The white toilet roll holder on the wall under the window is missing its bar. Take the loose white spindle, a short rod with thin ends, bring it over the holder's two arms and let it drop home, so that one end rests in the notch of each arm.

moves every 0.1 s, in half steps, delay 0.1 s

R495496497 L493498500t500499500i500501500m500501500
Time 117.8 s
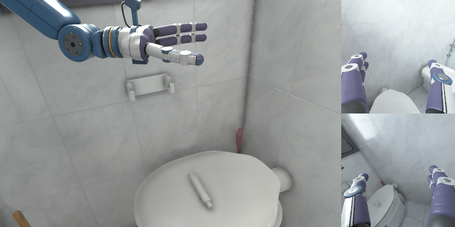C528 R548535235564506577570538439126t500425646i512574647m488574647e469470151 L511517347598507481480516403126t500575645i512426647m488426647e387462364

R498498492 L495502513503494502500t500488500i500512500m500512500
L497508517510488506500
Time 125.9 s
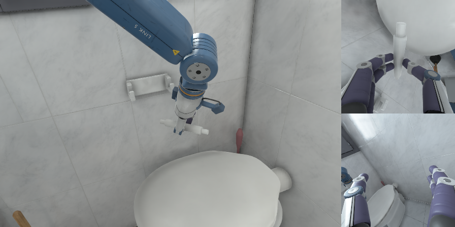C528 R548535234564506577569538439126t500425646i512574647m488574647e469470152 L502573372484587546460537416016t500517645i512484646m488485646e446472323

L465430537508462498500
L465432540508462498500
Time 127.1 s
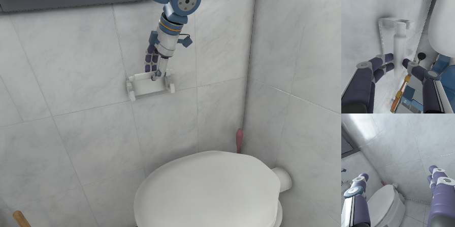C528 R548535234564506577569538439126t500425646i512574647m488574647e469470152 L483544401458584536527549417016t500517645i512484646m488485646e435471342

L492500502502500501500
hold
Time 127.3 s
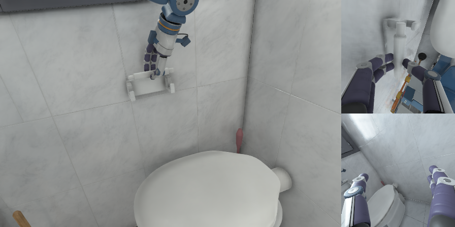C528 R548535234564506577569538439126t500425646i512574647m488574647e469470152 L482544403458584536528549417016t500517645i512484646m488485646e434471344

hold
hold
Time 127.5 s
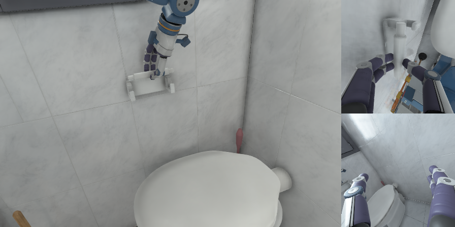C528 R548535234564506577569538439126t500425646i512574647m488574647e469470152 L482544403458583536527550418016t500517645i512484646m488485646e435472343

hold
L492496498
L492494498
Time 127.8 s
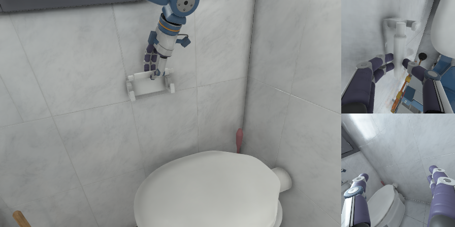C528 R548535234564506577569538439126t500425646i512574647m488574647e469470152 L482544403458583536527550418016t500517645i512484646m488485646e435472343

L492496498
hold
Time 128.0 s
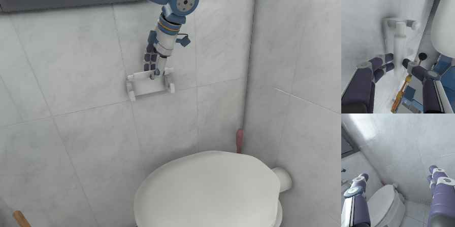C528 R548535234564506577569538439126t500425646i512574647m488574647e469470152 L482544403458583536527550418016t500517645i512484646m488485646e435471343

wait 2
L487504502
L484512507
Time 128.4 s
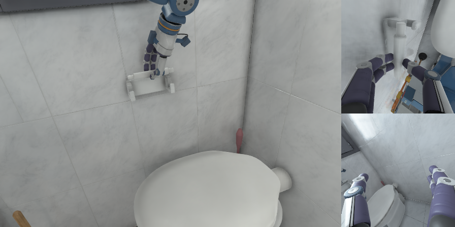C528 R548535234564506577569538439126t500425646i512574647m488574647e469470152 L482544403458583536527550418016t500517645i512484646m488485646e434471343

L484524507501500498500
L486532504
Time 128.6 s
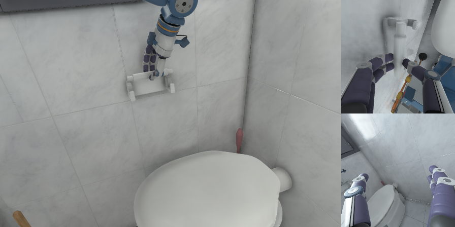C528 R548535234564506577569538439126t500425646i512574647m488574647e469470152 L481545404458583536527550418016t500517645i512484646m488485646e434471344

L491534499
L494534499
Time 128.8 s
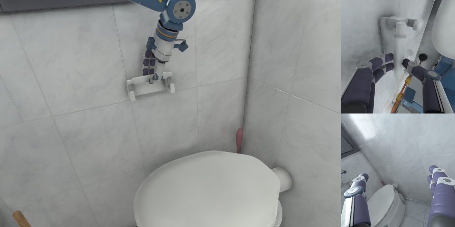C528 R548535234564506577569538439126t500425646i512574647m488574647e469470152 L480548405458583536528550418016t500517645i512484646m488485646e434472345

L494532499
L494526499
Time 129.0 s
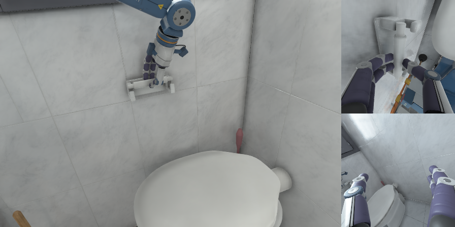C528 R548535234564506577569538439126t500425646i512574647m488574647e469470152 L480552405458583536527550418016t500517645i512484646m488485646e435474345

L494518499
L494514499
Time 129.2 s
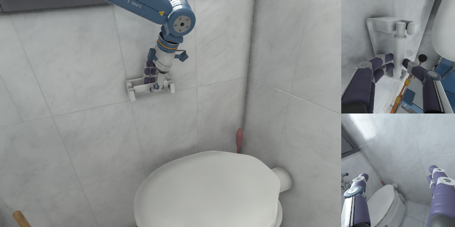C528 R548535234564506577569538439126t500425646i512574647m488574647e469470152 L480555405458583536528550418016t500517645i512484646m488485646e435475346

hold
hold
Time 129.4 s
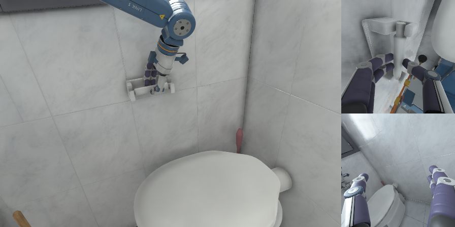C528 R548535234564506577569538439126t500425646i512574647m488574647e469470152 L480557405458583536528550418016t500517645i512484646m488485646e436476346

hold
L495498497t500491497i500507498m500507498
L495496497t500497499i500502499m500502499
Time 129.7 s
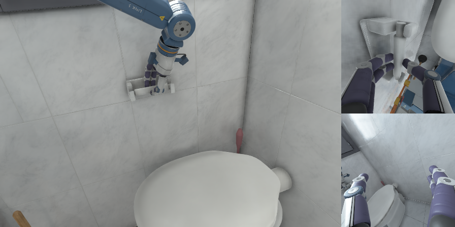C528 R548535234564506577569538439126t500425646i512574647m488574647e469470152 L480558405458583536527550418016t500517645i512484646m488485646e436476346

L496494495t500501500i500499500m500499500
L498490496t500503500i500497500m500497500
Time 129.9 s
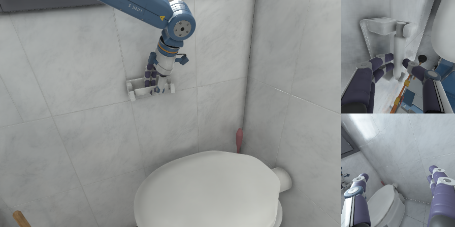C528 R548535234564506577569538439126t500425646i512574647m488574647e469470152 L480557404458583536528550418017t500518645i512483647m488484647e436476346

L501482491t500505500i500495500m500495500
L505474487t500517500i500483500m500483500
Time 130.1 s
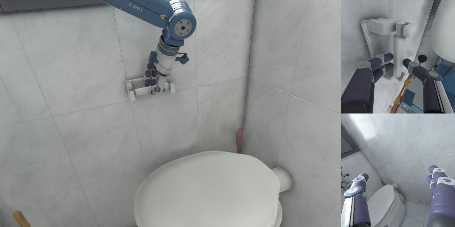C528 R548535234564506577569538439126t500425646i512574647m488574647e469470152 L481556404458583536528550418020t500519645i512481647m488483647e436476346

L512462479t500522500i500478500m500477500
L520448472
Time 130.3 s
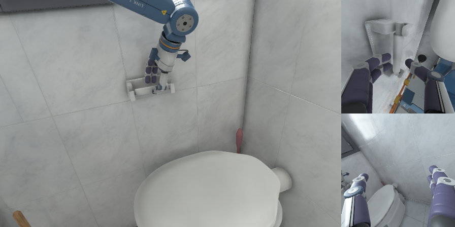C528 R548535234564506577569538439126t500425646i512574647m488574647e469470152 L482554403458583536528550418037t500528646i512473647m488475647e436475344

L526436462
L530430452
